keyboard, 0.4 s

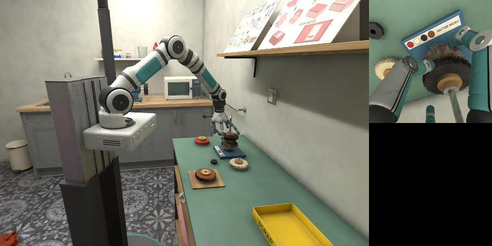R 227 450 1193, 10 99 4, 95 -10 31, 131, tips 0 -3 143, 51 -17 147, 64 87 136, -64 88 136, -51 -17 147. Base. Camera 1413, 0 30 95, 100 0 0

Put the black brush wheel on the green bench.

> d3 f24 z3 middle 1 1 -1 ring -1 1 -1
